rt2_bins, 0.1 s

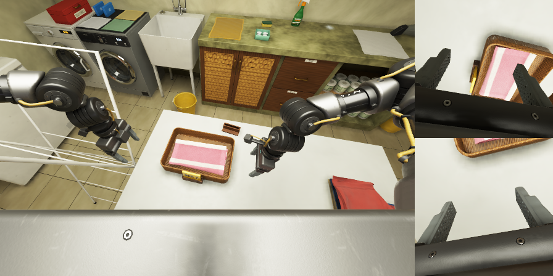R 359 -186 210, 4 20 -98, 98 -21 0, 86. L 399 304 262, -3 -14 -99, 98 -21 0, 90. Base. Head 0 58. Camera 119 0 791, 53 0 -85, 0 -100 0

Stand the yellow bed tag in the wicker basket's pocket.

0 129 112 130 126 130 129 47 128 128 128 128 128 128 46 128 128 128 128 128
